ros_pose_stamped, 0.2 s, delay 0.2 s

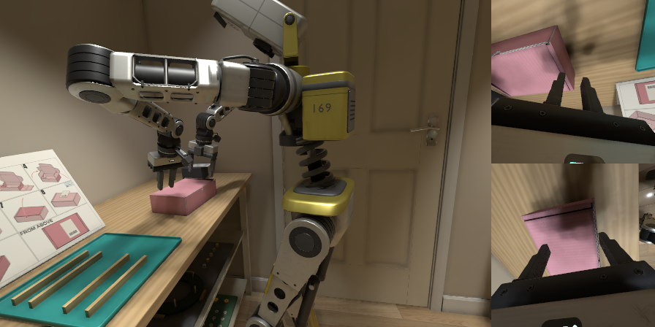R 451 -33 918, 23 3 -97, -95 -20 -23, 85. L 426 173 923, 37 -9 -93, 29 96 2, 28. Base. Camera -211 703 1141, 50 -84 -20, -86 -50 -6
right_pose: {position: {x: 0.4505, y: -0.0331, z: 0.9181}, orientation: {x: -0.769, y: 0.629, z: -0.081, w: 0.083}}
right_gripper: {position: 0.0847}
left_pose: {position: {x: 0.4255, y: 0.1734, z: 0.9231}, orientation: {x: 0.144, y: 0.971, z: -0.016, w: 0.191}}
left_gripper: {position: 0.0280}
base: {forward: 0.0000, left: 0.0000, turn_left: 0.000}

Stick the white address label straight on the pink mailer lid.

right_pose: {position: {x: 0.4848, y: -0.1261, z: 0.9324}, orientation: {x: -0.734, y: 0.608, z: -0.210, w: 0.220}}
left_pose: {position: {x: 0.4400, y: 0.1807, z: 0.9306}, orientation: {x: 0.229, y: 0.970, z: -0.005, w: 0.078}}
